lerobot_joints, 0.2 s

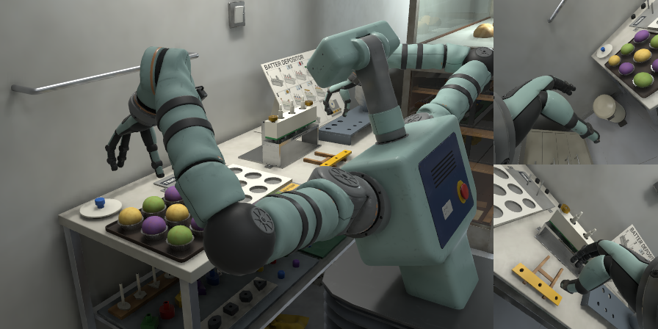R joints 83 133 -50 126 125 -66 45, 449 -397 171, 0 0 -100, 100 0 0, 37, tips 13 15 104, 20 64 105, 5 64 105. L joints 132 123 -69 116 140 -113 67, 419 421 273, 0 0 -100, -100 -9 0, 81, tips 13 10 103, 18 -89 104, 3 -90 105. Torso joints 92. Base. Camera -233 952 592, 57 -74 -37, -80 -60 -4
{"right_j1.pos": 83.2, "right_j2.pos": 133.0, "right_j3.pos": -50.0, "right_j4.pos": 126.3, "right_j5.pos": 125.2, "right_j6.pos": -65.6, "right_j7.pos": 45.1, "right_grip.pos": 45, "right_thumb_x.pos": 12.7, "right_thumb_y.pos": 14.9, "right_thumb_z.pos": 104.2, "right_index_x.pos": 19.9, "right_index_y.pos": 64.2, "right_index_z.pos": 105.0, "right_middle_x.pos": 5.3, "right_middle_y.pos": 64.0, "right_middle_z.pos": 105.4, "left_j1.pos": 132.2, "left_j2.pos": 123.1, "left_j3.pos": -68.8, "left_j4.pos": 115.7, "left_j5.pos": 139.9, "left_j6.pos": -113.5, "left_j7.pos": 66.8, "left_grip.pos": 100, "left_thumb_x.pos": 12.7, "left_thumb_y.pos": 10.3, "left_thumb_z.pos": 103.3, "left_index_x.pos": 17.8, "left_index_y.pos": -89.0, "left_index_z.pos": 104.3, "left_middle_x.pos": 3.4, "left_middle_y.pos": -89.5, "left_middle_z.pos": 105.2, "t1.pos": 91.7, "forward.pos": 0.0, "left.pos": 0.0, "turn_left.pos": 0.0}

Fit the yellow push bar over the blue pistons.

{"right_j1.pos": 80.6, "right_j2.pos": 133.3, "right_j3.pos": -57.2, "right_j4.pos": 131.1, "right_j5.pos": 114.3, "right_j6.pos": -54.7, "right_j7.pos": 45.8, "right_grip.pos": 46, "right_thumb_x.pos": 12.8, "right_thumb_y.pos": 14.9, "right_thumb_z.pos": 104.2, "right_index_x.pos": 19.9, "right_index_y.pos": 64.2, "right_index_z.pos": 105.0, "right_middle_x.pos": 5.2, "right_middle_y.pos": 63.4, "right_middle_z.pos": 105.4, "left_j1.pos": 132.2, "left_j2.pos": 123.1, "left_j3.pos": -68.8, "left_j4.pos": 115.7, "left_j5.pos": 139.9, "left_j6.pos": -113.5, "left_j7.pos": 66.8, "left_grip.pos": 100, "left_thumb_x.pos": 12.7, "left_thumb_y.pos": 10.3, "left_thumb_z.pos": 103.3, "left_index_x.pos": 17.8, "left_index_y.pos": -89.0, "left_index_z.pos": 104.3, "left_middle_x.pos": 3.4, "left_middle_y.pos": -89.5, "left_middle_z.pos": 105.2, "t1.pos": 91.7, "forward.pos": -0.1, "left.pos": 0.0, "turn_left.pos": 0.0}
